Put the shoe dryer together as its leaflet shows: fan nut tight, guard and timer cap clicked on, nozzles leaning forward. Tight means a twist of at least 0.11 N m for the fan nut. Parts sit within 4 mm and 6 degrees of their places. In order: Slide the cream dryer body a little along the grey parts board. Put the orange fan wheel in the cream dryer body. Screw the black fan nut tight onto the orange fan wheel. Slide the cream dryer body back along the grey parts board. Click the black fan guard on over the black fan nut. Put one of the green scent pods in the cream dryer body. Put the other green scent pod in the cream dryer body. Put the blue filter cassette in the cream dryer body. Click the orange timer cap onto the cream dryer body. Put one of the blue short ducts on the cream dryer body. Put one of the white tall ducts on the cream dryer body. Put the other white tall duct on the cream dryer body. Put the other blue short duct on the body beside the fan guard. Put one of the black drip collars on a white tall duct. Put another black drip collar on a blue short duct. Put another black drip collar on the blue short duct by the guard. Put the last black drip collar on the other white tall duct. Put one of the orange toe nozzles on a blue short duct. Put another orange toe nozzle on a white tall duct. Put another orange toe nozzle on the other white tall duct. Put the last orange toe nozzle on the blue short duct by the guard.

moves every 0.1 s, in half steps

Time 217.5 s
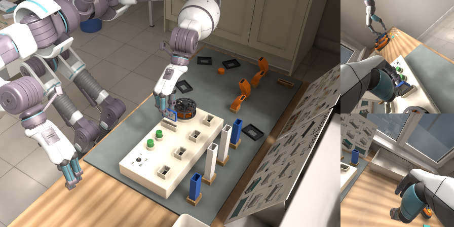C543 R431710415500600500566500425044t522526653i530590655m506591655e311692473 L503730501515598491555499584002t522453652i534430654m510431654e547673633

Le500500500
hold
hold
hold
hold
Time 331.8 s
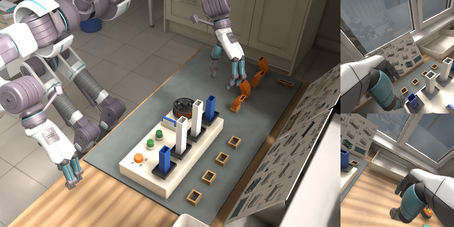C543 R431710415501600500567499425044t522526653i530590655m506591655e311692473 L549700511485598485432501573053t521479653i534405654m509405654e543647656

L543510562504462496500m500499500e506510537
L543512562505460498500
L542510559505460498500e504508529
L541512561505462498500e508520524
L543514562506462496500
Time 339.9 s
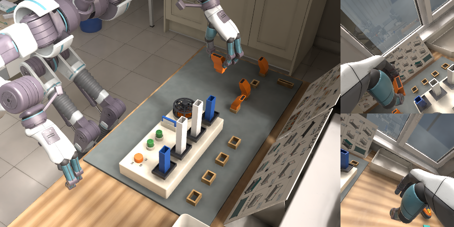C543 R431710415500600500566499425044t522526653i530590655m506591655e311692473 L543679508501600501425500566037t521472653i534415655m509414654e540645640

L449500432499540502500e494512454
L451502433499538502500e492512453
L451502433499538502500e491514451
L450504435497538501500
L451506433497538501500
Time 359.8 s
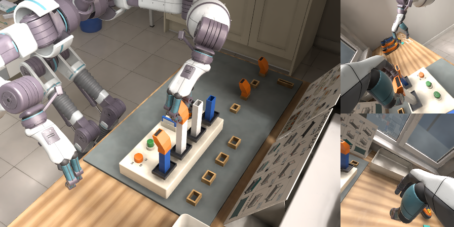C543 R431710415501600500566499425044t522526653i530590655m506591655e311692473 L511699468500600501556499583039t522473653i533413655m509413655e528675594

Li500499500m500499500
Lt500504500i500495500m500495500
Lt500509501i500492500m500491500
Lt500507501i500494500m500493500
L500498500t500504500
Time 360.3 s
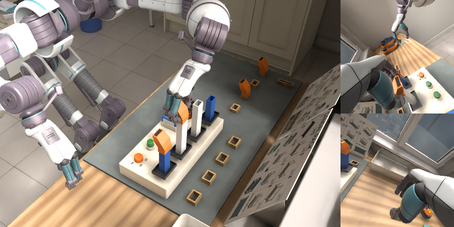C543 R431710415501600500566499425044t522526653i530590655m506591655e311692473 L511699468500600501556499583054t522479654i534405655m509405655e528675594

L500486500
L500472500
L500450500e489468495
L503436504e487456496
L523438529
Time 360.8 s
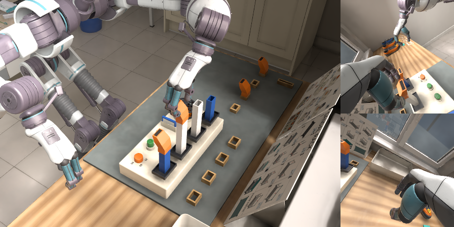C543 R431710415500600500566499425044t522526653i530590655m506591655e311692473 L512691468500600501556499583055t521480653i534405655m509404655e526669593

L542458559
L564480581
L571498591e553508582
L573510592e552514589
L569512590e548516587
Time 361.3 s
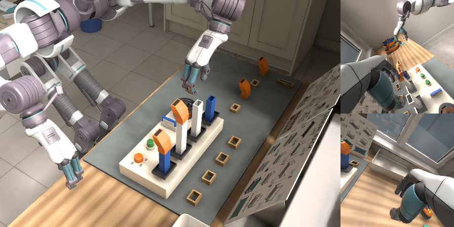C543 R431710415501600500567499425044t522526653i530590655m506591655e312692473 L526684487501600500556499583055t521480653i534405655m509404655e538669611

L567516589e541526583
L567518589e537526583
L569522590e532524583
L569522590e528520583
L567524589e524526581
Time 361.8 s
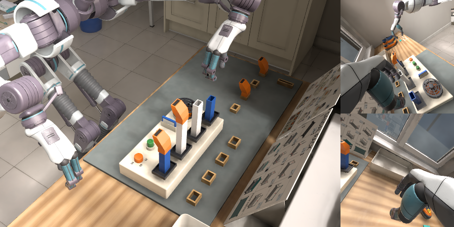C543 R431710415501600500567499425044t522526653i530590655m506591655e311691474 L544689511501600500556500583055t521480653i534405655m509404655e547675633

L565532589e522530578
L566536587502498501500e518530580
L565534584e513526580
L564538586e511528572
L563544585e508532569
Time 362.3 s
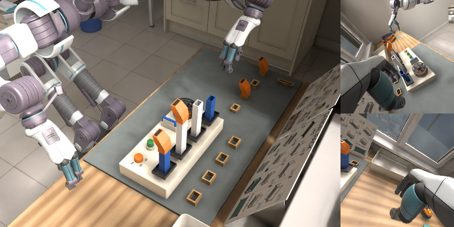C543 R431710415501600500567499425044t522526653i530590655m506591655e311692473 L561698534501600500555500584055t521480653i534405655m509404655e552683654

L562548582500500500500e505530570
L561556580e503530571
L558562576
L556570572
L550578565
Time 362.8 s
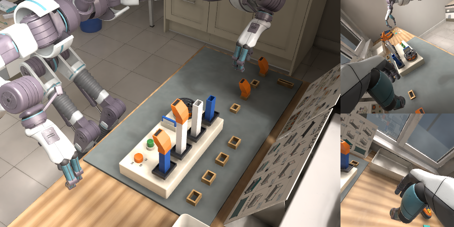C543 R431710415501600500567499425044t522526653i530590655m506591655e311692473 L576713554501600499555500583055t521480653i534405655m509404655e552692671

L545586558e496540545
L534588544e495534538
L522586531e496534527
L512574517e496532516
L505556507e496522512
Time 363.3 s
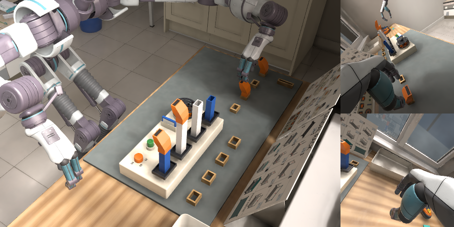C543 R431710415501600500567499425044t522526653i530590655m506591655e311692474 L584735565500600500555500584055t521480653i534405655m509404655e551702680

L502530501500500500500
hold
hold
hold
L502518501
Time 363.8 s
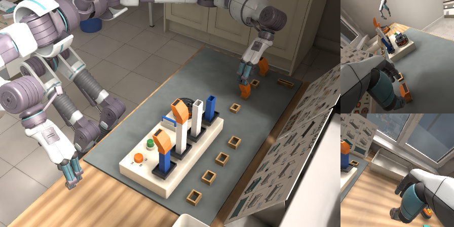C543 R431710415501600500566499425044t522526653i530590655m506591655e311692474 L585739565500600500555500584055t521480653i534405655m509404655e551703681

L503534504
L501548503
L502546501
L500542500
L500530500e498510504
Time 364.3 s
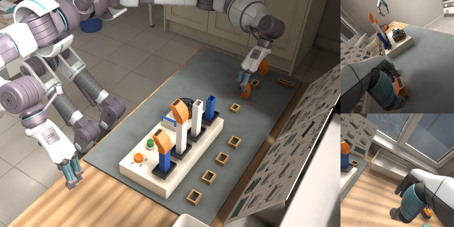C543 R431710415501600500566499425044t522526653i530590655m506591655e311692474 L585749565500600500555500584055t521480653i534405655m509404655e550708682

L498516499e499504502
L500506500e501496503
Le500500500
hold
hold
